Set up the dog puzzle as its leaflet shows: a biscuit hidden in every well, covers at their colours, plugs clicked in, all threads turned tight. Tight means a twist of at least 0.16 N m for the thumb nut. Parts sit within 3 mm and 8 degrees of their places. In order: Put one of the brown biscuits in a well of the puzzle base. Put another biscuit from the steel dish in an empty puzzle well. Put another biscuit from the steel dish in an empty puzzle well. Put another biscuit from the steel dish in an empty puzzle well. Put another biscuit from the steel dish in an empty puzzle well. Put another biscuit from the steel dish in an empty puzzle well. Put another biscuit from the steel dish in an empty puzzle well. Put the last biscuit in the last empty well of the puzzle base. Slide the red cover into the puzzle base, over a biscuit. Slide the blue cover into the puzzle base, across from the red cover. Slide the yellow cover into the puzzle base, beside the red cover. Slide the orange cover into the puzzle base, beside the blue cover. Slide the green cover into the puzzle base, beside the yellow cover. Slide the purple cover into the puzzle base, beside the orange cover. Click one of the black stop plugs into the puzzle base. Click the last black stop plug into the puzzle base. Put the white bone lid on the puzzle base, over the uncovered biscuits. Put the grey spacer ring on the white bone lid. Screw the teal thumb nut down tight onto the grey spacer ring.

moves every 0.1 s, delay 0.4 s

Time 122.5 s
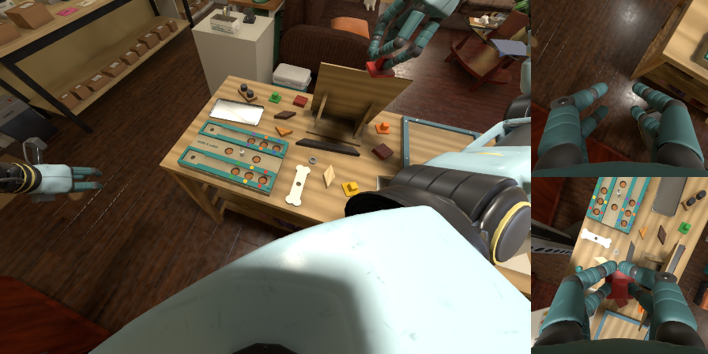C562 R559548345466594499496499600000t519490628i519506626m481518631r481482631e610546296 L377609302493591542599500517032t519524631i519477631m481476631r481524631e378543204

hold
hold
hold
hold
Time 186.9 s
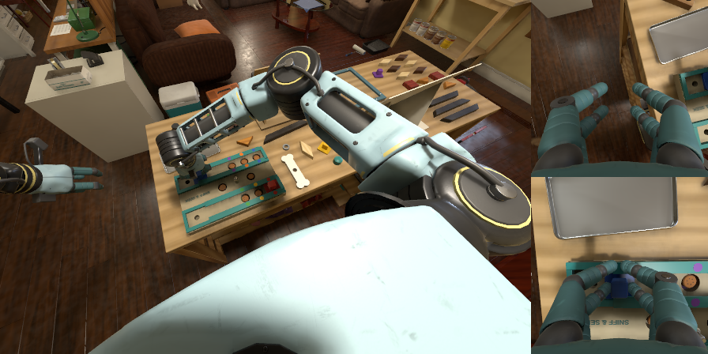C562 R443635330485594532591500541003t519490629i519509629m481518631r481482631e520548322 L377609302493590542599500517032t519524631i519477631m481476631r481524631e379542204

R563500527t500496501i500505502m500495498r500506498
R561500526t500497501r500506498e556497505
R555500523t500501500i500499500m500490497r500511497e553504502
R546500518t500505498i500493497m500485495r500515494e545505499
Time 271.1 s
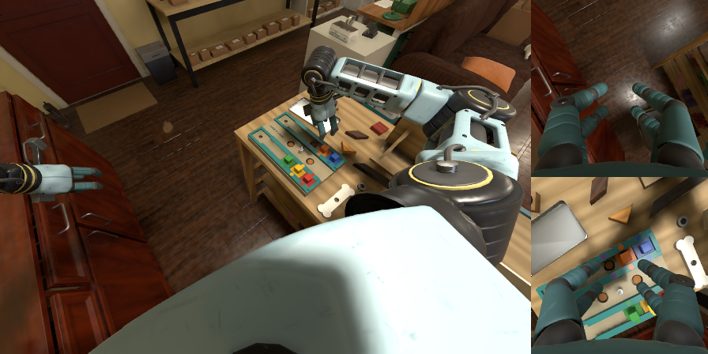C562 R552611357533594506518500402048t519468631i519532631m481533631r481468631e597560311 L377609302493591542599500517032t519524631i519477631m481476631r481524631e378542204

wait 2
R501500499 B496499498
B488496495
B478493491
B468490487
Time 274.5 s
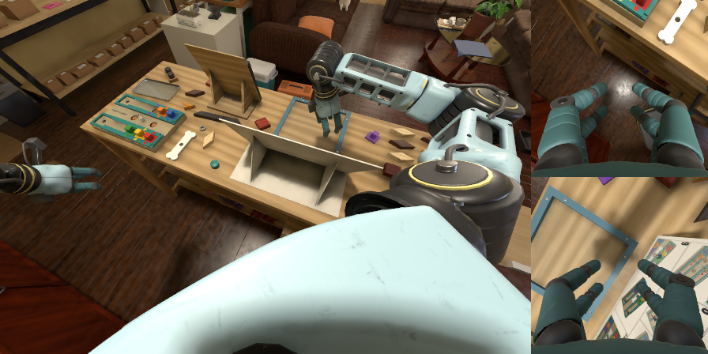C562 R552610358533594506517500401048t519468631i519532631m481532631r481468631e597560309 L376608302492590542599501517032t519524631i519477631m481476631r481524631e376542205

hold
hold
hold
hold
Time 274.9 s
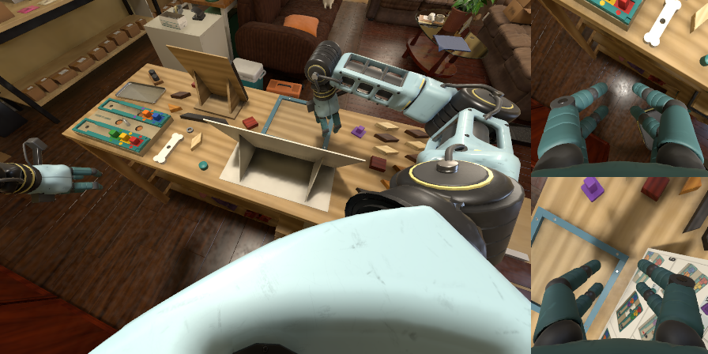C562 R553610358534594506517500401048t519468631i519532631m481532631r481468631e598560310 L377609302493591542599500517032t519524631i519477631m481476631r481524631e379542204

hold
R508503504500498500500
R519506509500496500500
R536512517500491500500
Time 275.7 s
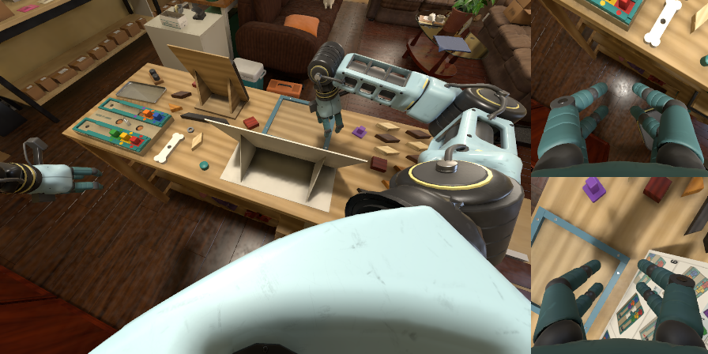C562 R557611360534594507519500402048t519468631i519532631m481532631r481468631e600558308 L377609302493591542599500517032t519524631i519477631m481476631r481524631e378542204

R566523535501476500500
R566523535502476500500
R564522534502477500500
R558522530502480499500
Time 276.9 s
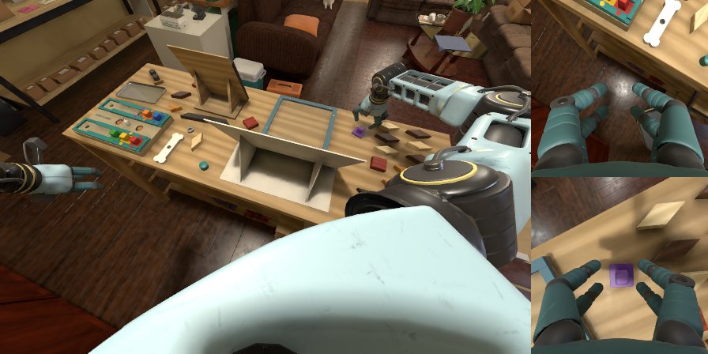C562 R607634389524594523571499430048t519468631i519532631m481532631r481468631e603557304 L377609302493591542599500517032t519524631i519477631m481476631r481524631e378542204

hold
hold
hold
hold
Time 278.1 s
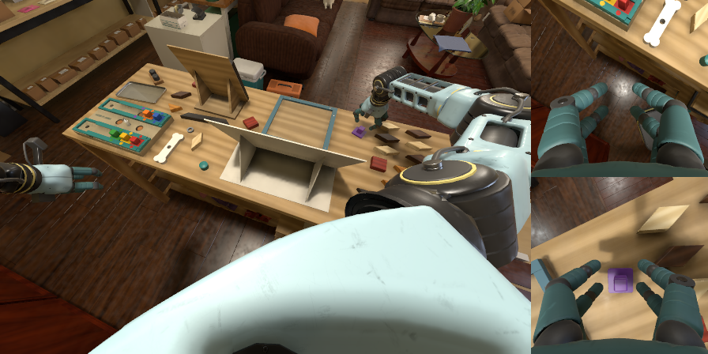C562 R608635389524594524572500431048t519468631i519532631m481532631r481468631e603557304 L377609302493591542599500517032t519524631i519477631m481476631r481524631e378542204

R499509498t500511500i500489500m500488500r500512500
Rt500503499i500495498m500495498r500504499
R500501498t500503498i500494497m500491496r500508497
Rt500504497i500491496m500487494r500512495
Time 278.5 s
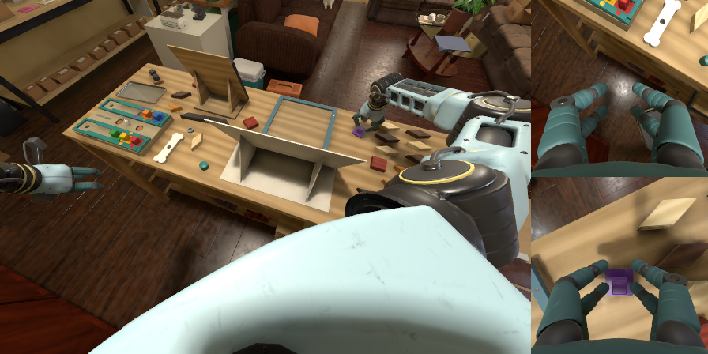C562 R608640389523594524573500431022t519481631i519519631m481520632r481480631e602559304 L377609302493591542599500517032t519524631i519477631m481476631r481524631e378542204

Rr500512495
Ri500495498
hold
R500498499
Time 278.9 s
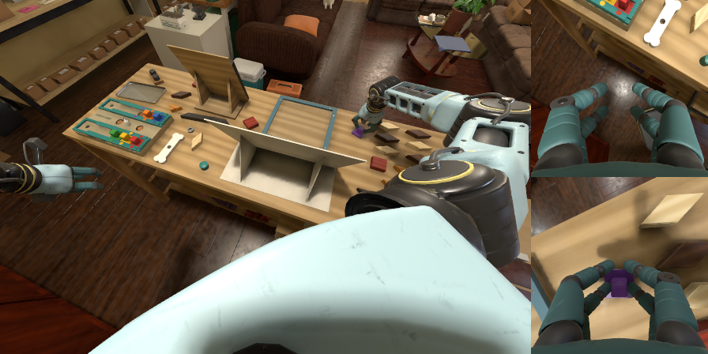C562 R608641389523594525573500431006t519488629i519510629m481517631r481482631e602560305 L377609302493591542599500517032t519524631i519477631m481476631r481524631e378542204

R499490498501502499500
R496479496501505499500
R487465489500513500500
R476456482500521500500
R465450474500530500500
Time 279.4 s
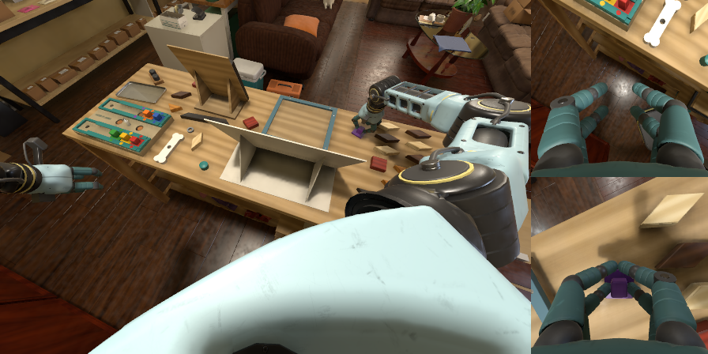C562 R608641389524594525572500431000t519490628i519506627m481517631r481482631e603559304 L377609302493591542599500517032t519524631i519477631m481476631r481524631e378542204

R458448469500537500500
R453449465499542500500
R452449464499545501500
R450450464499547501500
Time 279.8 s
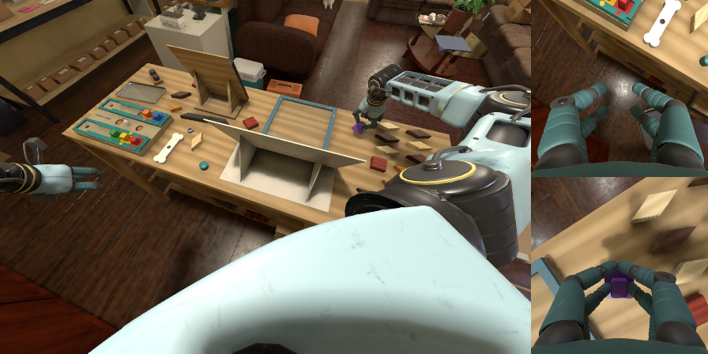C562 R601628384528594520557500418000t519490628i519506627m481517631r481482631e605553302 L377609302493591542599500517032t519524631i519477631m481476631r481524631e378542204

R451451464499546500500
R457457468499539500500
R465464473499532500500
R470470478498526500500e489499513
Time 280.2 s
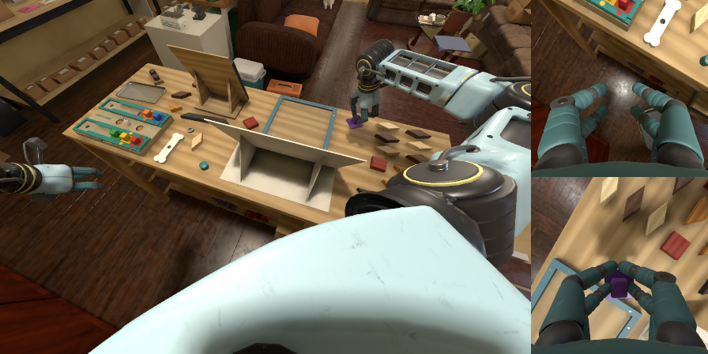C562 R586611372534594505511501401000t519490628i519506627m481517631r481482631e605552303 L377609302493591542599500517032t519524631i519477631m481476631r481524631e378542204

R471473480498523500500e490489513
R471473481499520500500
R472473480499519501500e492479510
R476476482499516501500
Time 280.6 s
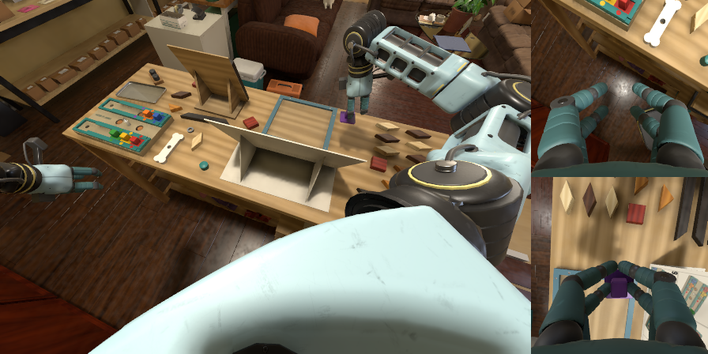C562 R573599363533594491471501404000t519490628i519506627m481517631r481482631e602554307 L377609302493591542599500517032t519524631i519477631m481476631r481524631e378542204

R480479485499513501500e494475505 Le501501501
R487486490499508500500e495479503
Re496487503
R498497497
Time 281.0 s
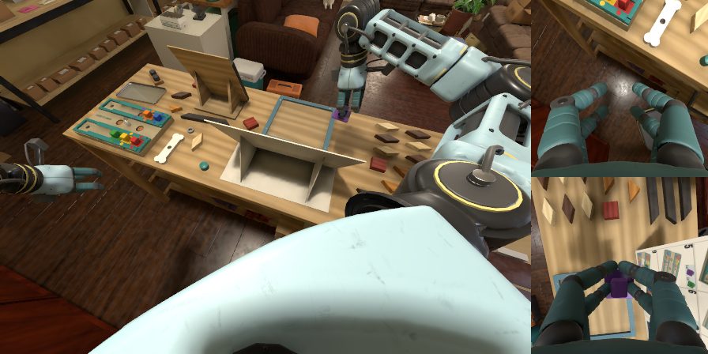C562 R564591356530594484451501413000t519490628i519506627m481517631r481482631e600548309 L377609302493591542599500517032t519524631i519477631m481476631r481524631e378542204

hold
hold
hold
hold
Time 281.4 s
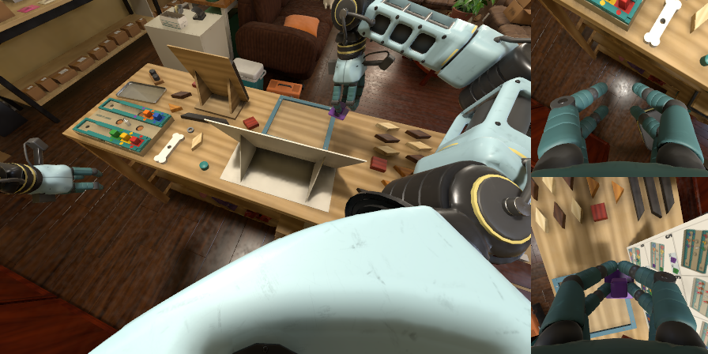C562 R560587354529594481445501417000t519490628i519506627m481517631r481482631e599542310 L377609302493591542599500517032t519524631i519477631m481476631r481524631e378543204

hold
B501501500
B502503499
B505506499
B509510498
B512514497
B515517497
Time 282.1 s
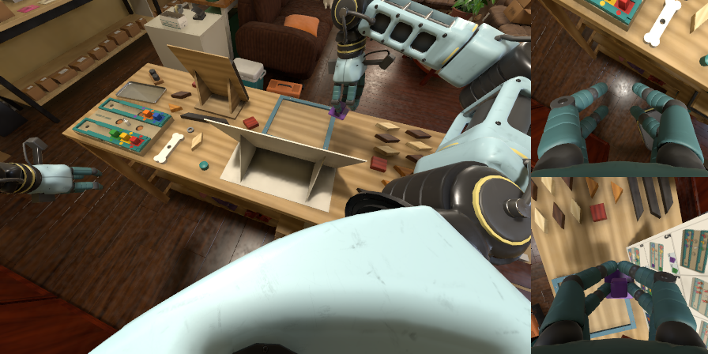C562 R560587354529594481445500417000t519490628i519506627m481517631r481482631e598542310 L377608302493590542599500517032t519524631i519477631m481476631r481524631e377543204

B518520496
B522524495
B524527495
B527530494
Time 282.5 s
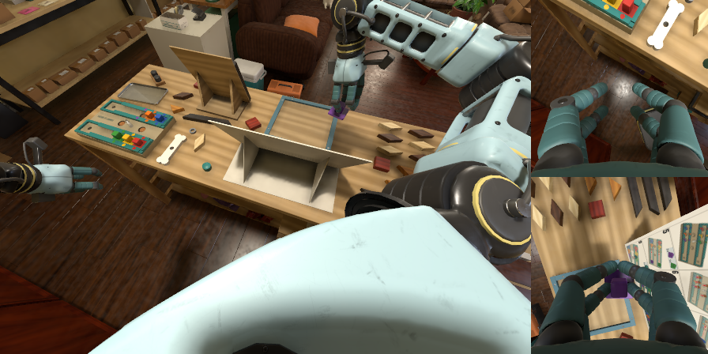C562 R560587354529594481445500417000t519490628i519506627m481517631r481482631e596542311 L376608302493591542599500517032t519524631i519477631m481476631r481524631e376543204

B529533493
B532536493
B535539493
B537541492
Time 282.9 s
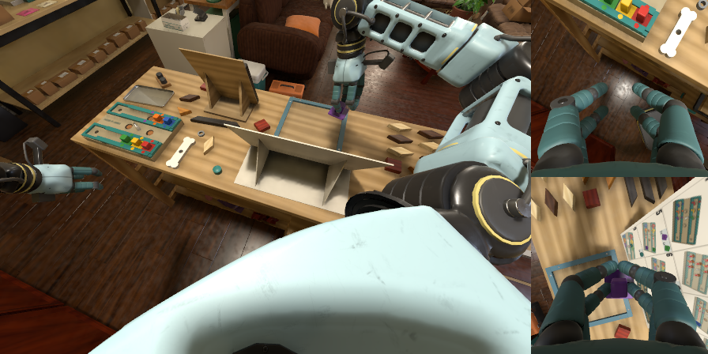C562 R560587354529594481445500417000t519490628i519506627m481517631r481482631e596542311 L377608302493591542599500517032t519524631i519477631m481476631r481524631e375543205

L499500499 B539543491
B541545491
B543548491
B544550490
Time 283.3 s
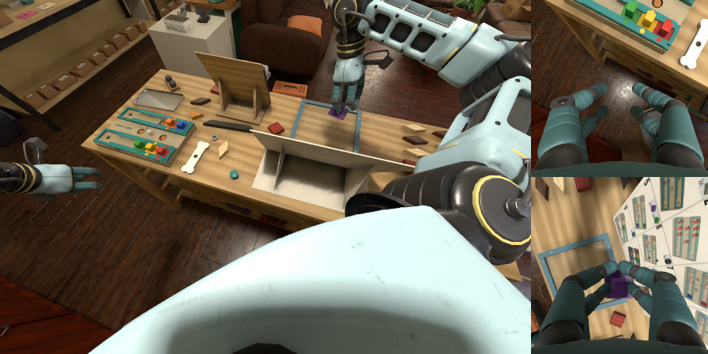C562 R560587354529594481445500417000t519490628i519506627m481517631r481482631e595542311 L377608302493590542599500517032t519524631i519477631m481476631r481524631e375543205

B545551490
B547552490
B548553489
B549554489
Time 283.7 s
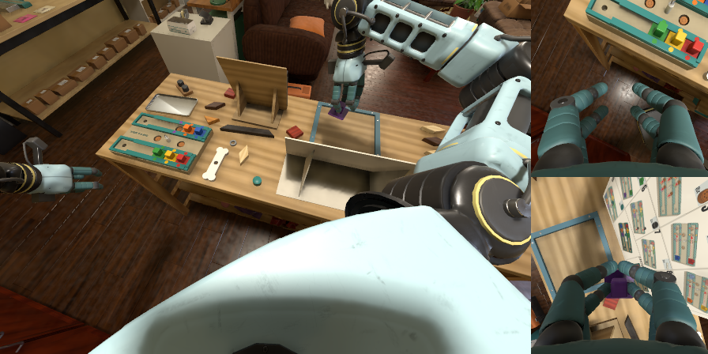C562 R560587354529594481445500417000t519490628i519506627m481517631r481482631e595542311 L377608302493591542599500517032t519524631i519477631m481476631r481524631e374543205

B550555489
B550556489
B550556489
B551556489
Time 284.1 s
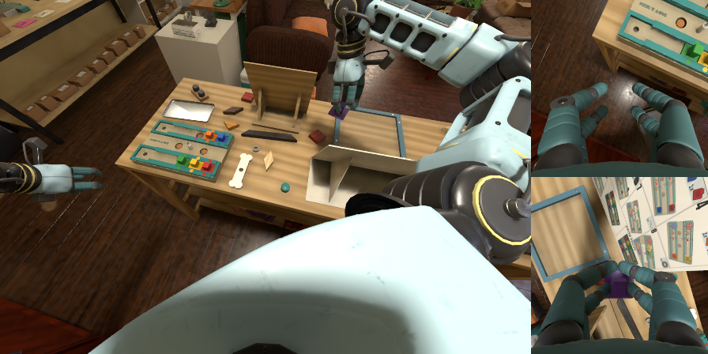C562 R560587354529594481445500417000t519490628i519506627m481517631r481482631e595542311 L377609302493591542599500517032t519524631i519477631m481476631r481524631e374543205

B551556489
B550556489
B549555489
B549554489
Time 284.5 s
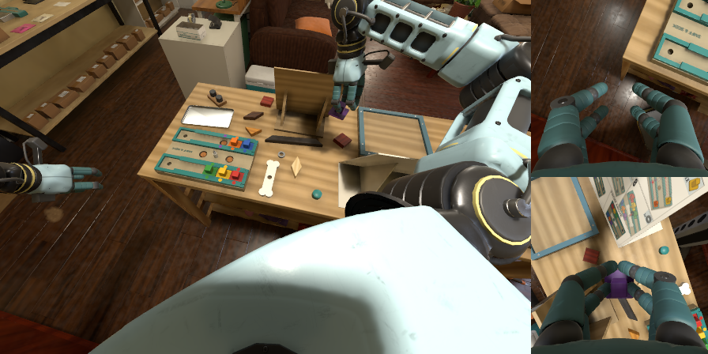C562 R560587354529594481445500417000t519490628i519506627m481517631r481482631e595542311 L377609302493591542599500517032t519524631i519477631m481476631r481524631e374543205

B548553489
B546552490
B545550490
B544548491
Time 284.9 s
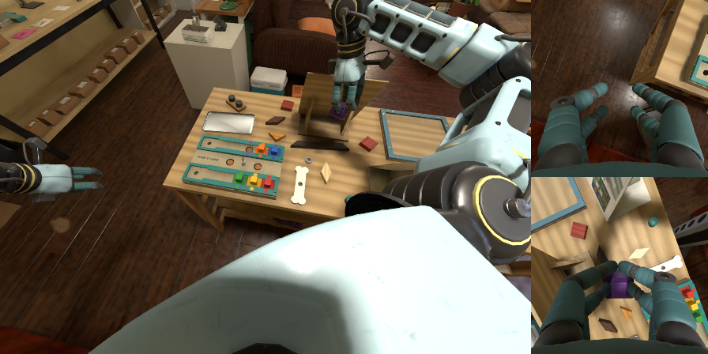C562 R560587354529594481445500417000t519490628i519506627m481517631r481482631e595542311 L377609302493591542599500517032t519524631i519477631m481476631r481524631e374543205

B542547491
B539545491
B538542491
B536540492
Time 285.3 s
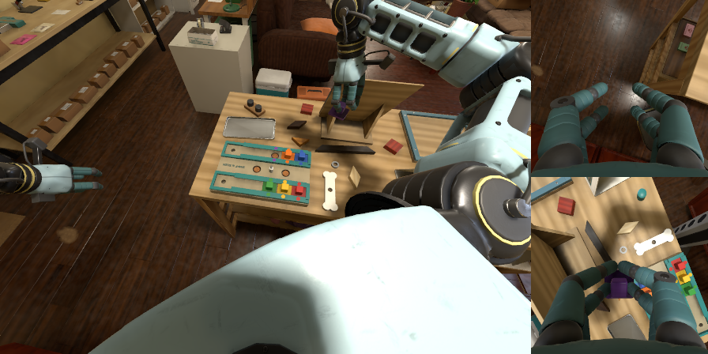C562 R560587354529594481445500417000t519490628i519506627m481517631r481482631e596542311 L377609302493591542599500517032t519524631i519477631m481476631r481524631e375543205

B533537493
B530534493
B528531494
B526529494
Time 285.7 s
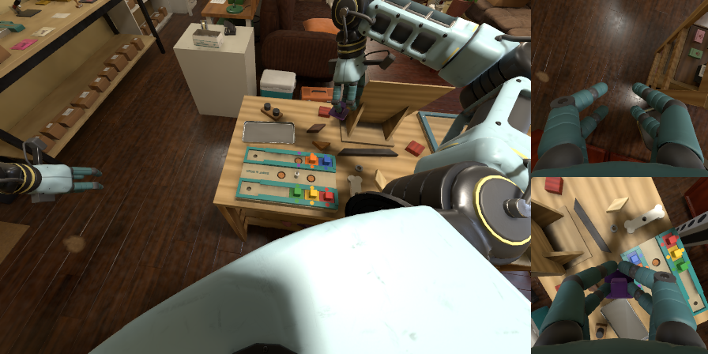C562 R560587354529594481445500417000t519490628i519506627m481517631r481482631e597542311 L377609302493590542599500517032t519524631i519477631m481476631r481524631e376543205

B523526495
B520522496
B517519497
B514515497
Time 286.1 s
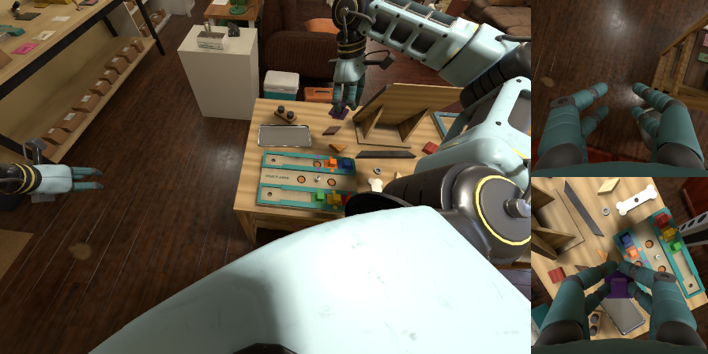C562 R560587354529594481445500417000t519490628i519506627m481517631r481482631e597542310 L377609302493591542599500517032t519524631i519477631m481476631r481524631e377543204

B510512497
B507508498
B504505499
hold
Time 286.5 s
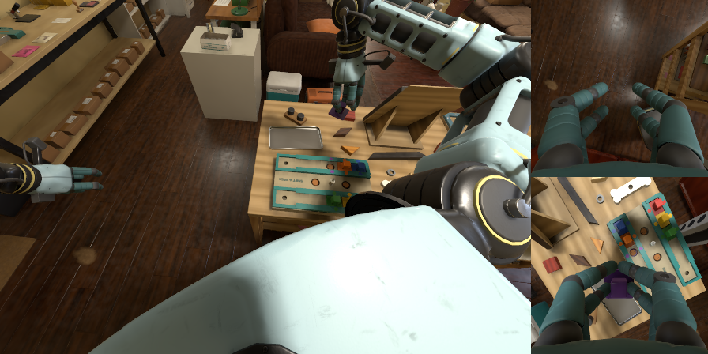C562 R560587354529594481445500417000t519490628i519506627m481517631r481482631e598542310 L377609302493591542599500517032t519524631i519477631m481476631r481524631e378543204

hold
hold
hold
hold
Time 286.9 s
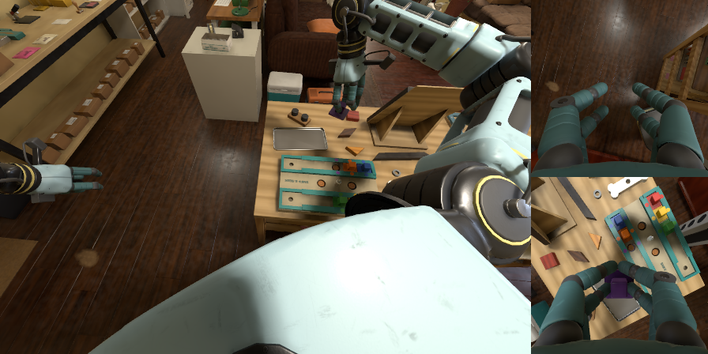C562 R560587354529594481445500417000t519490628i519506627m481517631r481482631e599542310 L377609302493591542599500517032t519524631i519477631m481476631r481524631e379543203

hold
hold
hold
hold
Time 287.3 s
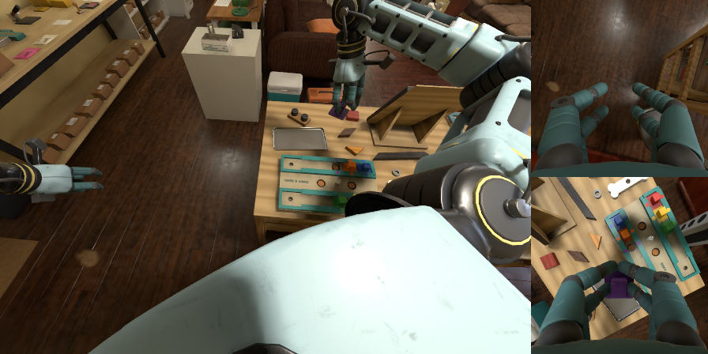C562 R560587354529594481445500417000t519490628i519506627m481517631r481482631e598542310 L377608302493591542599500517032t519524631i519477631m481476631r481524631e378543204

hold
hold
hold
hold
R499501498500501500500
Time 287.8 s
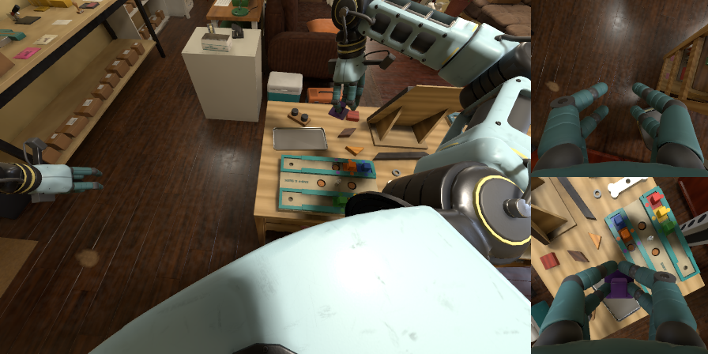C562 R560587354529594481445500417000t519490628i519506627m481517631r481482631e598542310 L377609302493591542599500517032t519524631i519477631m481476631r481524631e378543204

R494507495500504500500
R487516491500509500500
R476530484500519500500
R466542478500529500500
R458550474500538501500
R454553473500544501500
R453555472500547501500
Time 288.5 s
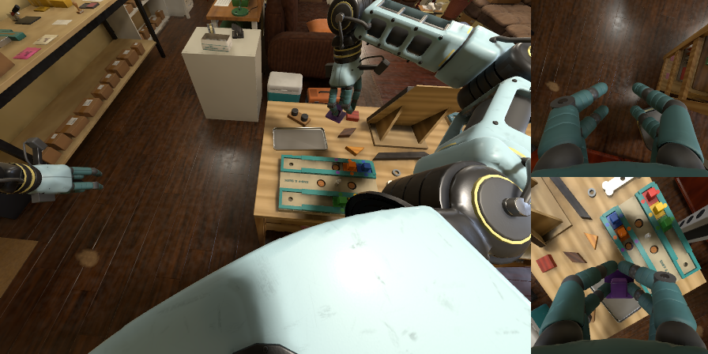C562 R556592352527594478437500422000t519490628i519506627m481517631r481482631e597543311 L377608302493591542599500517032t519524631i519477631m481476631r481524631e378543204

R453555472500547501500
R457552475501542502500
R463546479501535502500e491508507
R474537484501525502500e491507506
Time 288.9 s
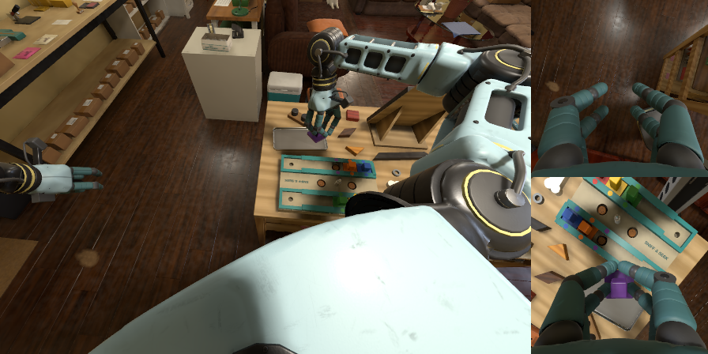C562 R542609343516594469409501459000t519490628i519506627m481517631r481482631e594546315 L377609302493591542599500517032t519524631i519477631m481476631r481524631e378543204

R483528490500517502500
R492517494
hold
hold
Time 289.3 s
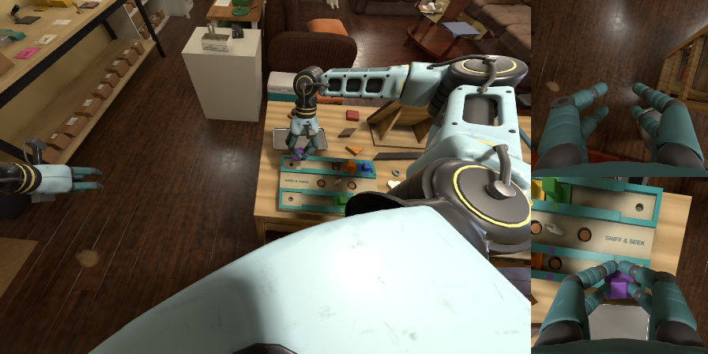C562 R528625336501594466400501500000t519490628i519506627m481517631r481482631e590550317 L377609302493591542599500517032t519524631i519477631m481476631r481524631e378543204

R500500499
hold
hold
hold
